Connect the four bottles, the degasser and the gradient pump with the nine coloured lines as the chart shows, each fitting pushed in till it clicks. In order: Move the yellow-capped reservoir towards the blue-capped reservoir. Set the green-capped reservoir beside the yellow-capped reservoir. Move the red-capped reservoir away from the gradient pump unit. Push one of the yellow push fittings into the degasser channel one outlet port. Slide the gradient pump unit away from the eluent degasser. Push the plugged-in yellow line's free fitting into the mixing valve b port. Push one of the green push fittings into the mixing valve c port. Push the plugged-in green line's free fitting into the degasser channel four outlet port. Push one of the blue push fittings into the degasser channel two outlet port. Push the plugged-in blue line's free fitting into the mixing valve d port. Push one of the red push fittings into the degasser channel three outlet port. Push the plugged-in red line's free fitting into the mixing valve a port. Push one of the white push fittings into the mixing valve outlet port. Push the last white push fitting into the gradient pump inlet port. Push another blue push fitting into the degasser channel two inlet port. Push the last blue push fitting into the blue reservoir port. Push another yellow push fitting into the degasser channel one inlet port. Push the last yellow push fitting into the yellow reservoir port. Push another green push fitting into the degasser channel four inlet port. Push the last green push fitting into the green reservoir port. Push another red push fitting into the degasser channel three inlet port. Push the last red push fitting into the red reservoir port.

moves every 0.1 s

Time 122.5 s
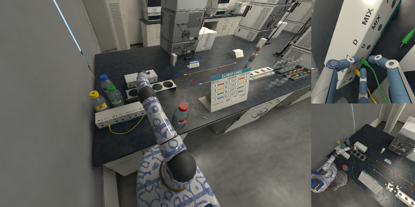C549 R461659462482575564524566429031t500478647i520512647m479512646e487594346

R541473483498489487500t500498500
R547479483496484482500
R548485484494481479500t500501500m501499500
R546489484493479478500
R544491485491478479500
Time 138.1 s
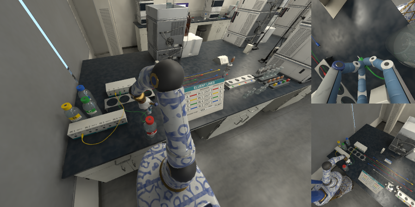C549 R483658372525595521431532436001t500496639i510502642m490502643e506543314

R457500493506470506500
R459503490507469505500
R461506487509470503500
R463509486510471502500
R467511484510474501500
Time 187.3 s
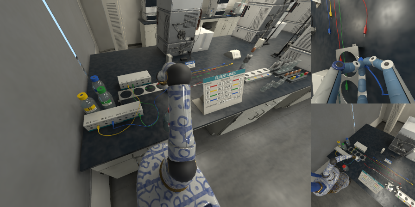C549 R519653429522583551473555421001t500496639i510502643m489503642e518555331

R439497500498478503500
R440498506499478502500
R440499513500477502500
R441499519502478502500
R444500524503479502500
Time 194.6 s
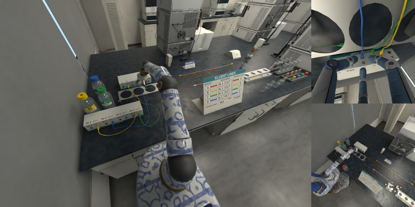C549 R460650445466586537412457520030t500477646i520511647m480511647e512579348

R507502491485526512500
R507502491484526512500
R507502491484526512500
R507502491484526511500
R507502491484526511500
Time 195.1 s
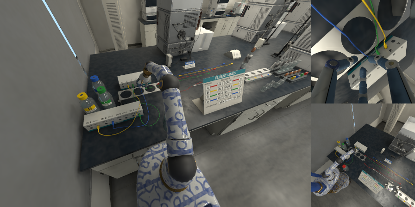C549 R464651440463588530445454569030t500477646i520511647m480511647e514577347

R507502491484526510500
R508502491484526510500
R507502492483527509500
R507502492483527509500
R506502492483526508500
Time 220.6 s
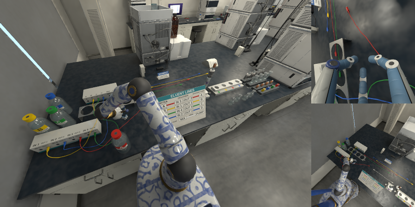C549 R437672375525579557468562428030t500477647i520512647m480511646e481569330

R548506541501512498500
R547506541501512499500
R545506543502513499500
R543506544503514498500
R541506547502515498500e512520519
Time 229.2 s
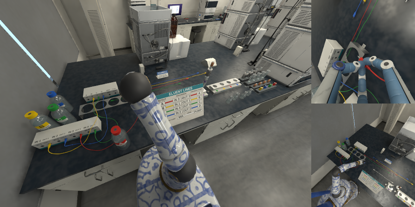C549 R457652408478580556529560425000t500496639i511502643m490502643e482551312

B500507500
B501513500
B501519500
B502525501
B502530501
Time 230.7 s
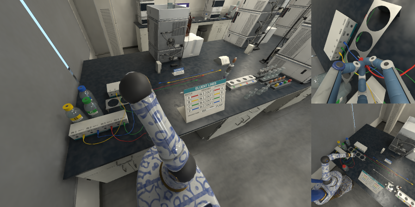C549 R457652408478580555529559425000t500496639i511502643m490502643e482551311

B504556501
B503555501
B503553501
B503551501
B504547500
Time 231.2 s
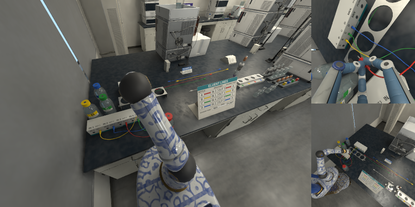C549 R457652408478580555529559425000t500496639i511502643m490502643e482551311

B503544500
B503539501
B502535501
B502529500
B502524500
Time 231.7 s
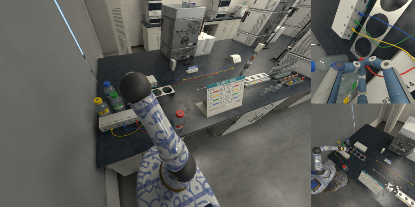C549 R457652408478580555529559425000t500496639i511502643m490502643e483551311

B501518500
B501512500
B500506500
hold
hold
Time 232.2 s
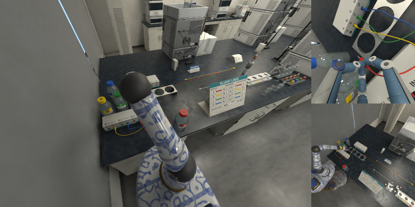C549 R457652408478580555529559425000t500496639i511502643m490502643e483551310

hold
hold
R500501500
R500506500e500506500
R500514500e500514499
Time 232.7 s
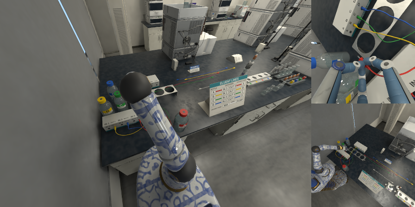C549 R457653408478580555529559425000t500496639i511502643m490502643e482551311

R500521500e500521500
R500526500e502523503
R501526500e502523503
R501524500e501522501
R500521499e500521500
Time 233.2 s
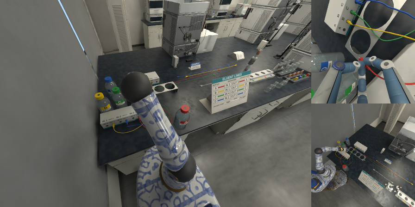C549 R457654408478580555529559425000t500496639i511502643m490502643e483552312

R500519500e500520499
R500514500e498519496
Re498512495
hold
hold
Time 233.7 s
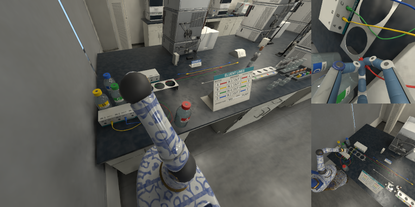C549 R457652408478580555529560425000t500496639i511502643m490502643e482551310

R500501500
hold
R500500501
R502500509
R505499519
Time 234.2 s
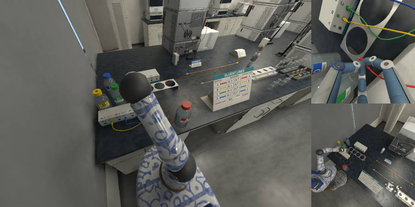C549 R457652409478580555529559425000t500496639i511502643m490502643e482552311

R507499531
R509498540
R509496549
R507495553
R496499551
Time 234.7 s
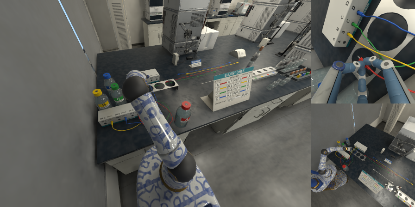C549 R461651431478581555529559425000t500496639i511502643m490502643e479564324

R482503546501501500500
R469506538
R462508530
R464512523501501501500
R471516517
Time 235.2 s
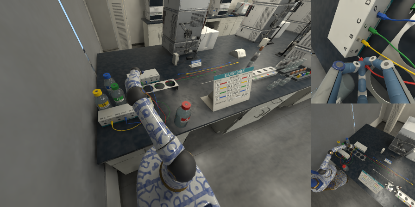C549 R446654449480581555529558424000t500496639i511502643m490502643e475589337

R481519512
R489520509
R495516506
R497510504
R499504502
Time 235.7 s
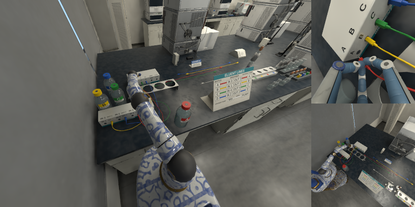C549 R440663454479581555528559424000t500496639i511502643m490502643e477602342

hold
hold
hold
hold
R501503503502500500500
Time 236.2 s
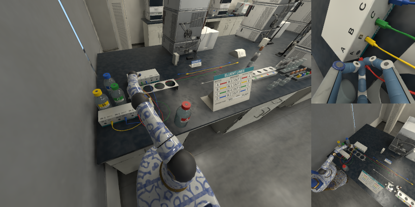C549 R440664454479580556528559425000t500496639i511502643m490502643e477602342

R503505506503500501500
R502506505
R500504503
R498503502
R498503503
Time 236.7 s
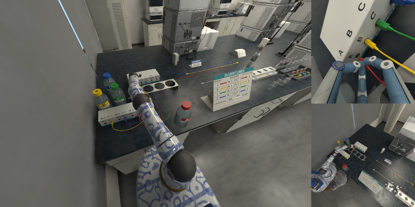C549 R440666456478579557528561426000t500496639i511502643m490502643e478605343

R499502503501500500500
R500501503502500501500
R499501502502500501500
hold
R500500501
hold
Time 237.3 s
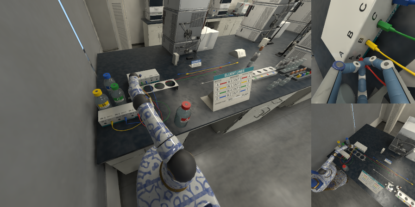C549 R440666457478578559527563427000t500497639i511502643m490503643e479606344

hold
R499501502501500500500
R499501503503500501500
R499501503504500501500
R498501503503500501500
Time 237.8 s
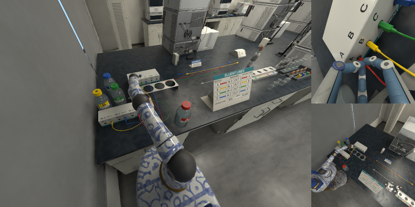C549 R440667458477575562527566430000t500497638i511502643m490503643e478605343

R498501505502500501500
R498500507502500501500
R497500508502500501500
R497500507502500501500
hold
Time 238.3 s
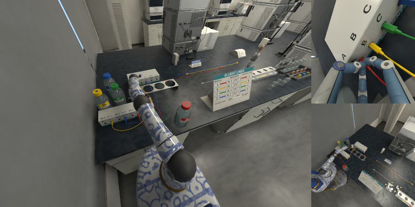C549 R439667460476574563526568431000t500499638i511503643m490504643e479608345

Rt500510493i471486475
hold
hold
R499500502t500505496i476489481m524488481
R500500501500500500500t500500501i482492488m518492488
Rt500495503i489496493m511495493
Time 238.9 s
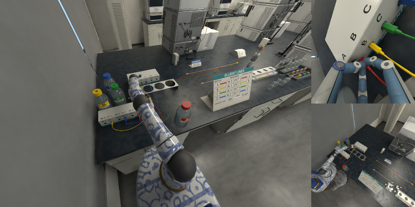C549 R439667460476573564526568431000t500498638i510503643m490504643e478607344

R500498501t500494504i491497495m509497495
R500490500t500492504i495500497m505499497
R501480498t500487505i503504501m497504501
R502465494t500485506i508507503m492506503
R504460488t500488504i511507504m489507504
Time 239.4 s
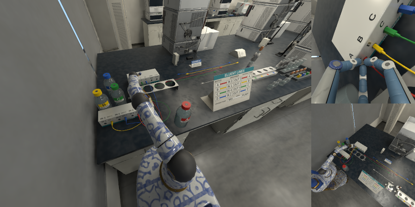C549 R439659459476573564525568431012t500484644i512506644m488507644e477600342

R506470480i508505503
R509484472
R511494467
R511499467e496463476
R510501471e499471481
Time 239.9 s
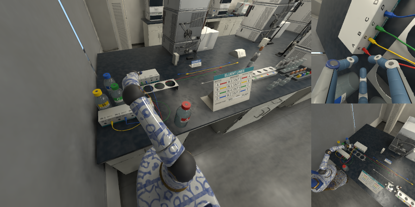C549 R444650445476573564525569432029t500478647i520511647m480511646e474577330

R508501476e502478486
R506501483e503485490
R503501489e502491494
R502501495e500496497
Re500499499
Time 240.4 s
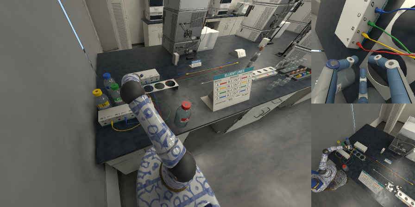C549 R447651437476573564525568431029t500478647i520511647m480512646e475569325

R500500500500499500500
hold
hold
R501499500
R501495500e497497498
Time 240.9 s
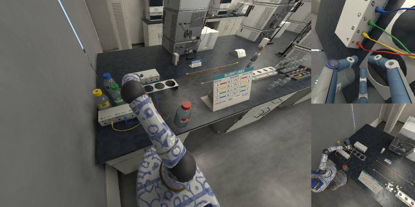C549 R447651437476573564526568432029t500478647i520511647m480512646e476569325

R500487500e497489498
R499480499e498481499
R500474500e499477499
R501473500e499476498
R500474500e500477499
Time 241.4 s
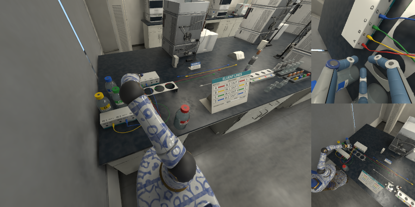C549 R447649437476573564526568432029t500478647i520511647m480512646e475568324

R500479500e500479500
R500480500e500480501
R500484500e500481502
R500490500e501486502
Re501495502
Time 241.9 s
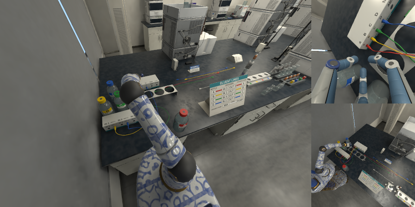C549 R447651437476573564526568432029t500478647i520511647m480512646e475569325

hold
hold
hold
hold
B500498500
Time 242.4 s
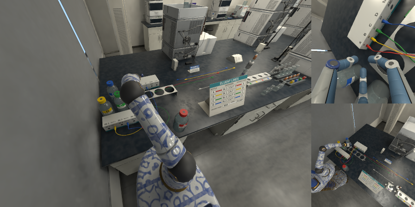C549 R447650437476573564526568432029t500478647i520511647m480512646e475569325

B500494500
B499488500
B499482500
B499477500
B498471500
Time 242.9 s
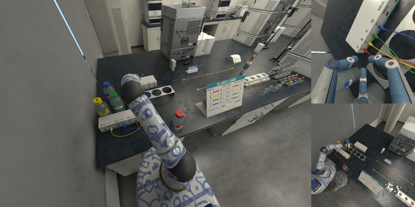C549 R447650437476573564526568432029t500478647i520511647m480512646e474569324

B498466500
B498461500
B498456499
R501500500 B497452499
B497448500
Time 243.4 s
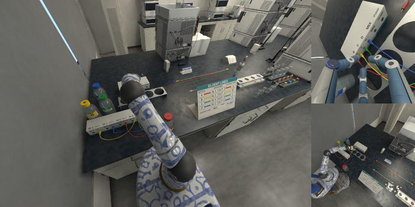C549 R447650437476573564526568432029t500478647i520511647m480512646e472569324

B497445500
B497442499
B496439499
B496437500
B496436500
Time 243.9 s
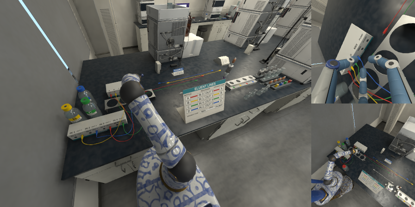C549 R447650437476573564526568432029t500478647i520511647m480512646e472569324

B497436499
B497436499
B496436500
B496436500
B497437500
